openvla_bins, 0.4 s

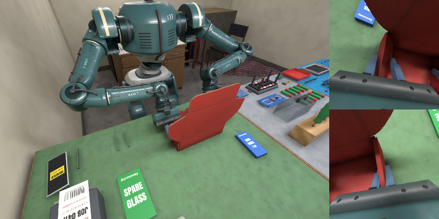R 31 120 640, 25 96 15, -90 29 -32, 9. L 224 45 696, 13 98 16, -90 19 -40, 36. Base. Camera 1330, -1 -77 -64

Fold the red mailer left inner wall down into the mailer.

128 128 128 128 128 128 0 133 126 129 129 142 111 39 128 128 128
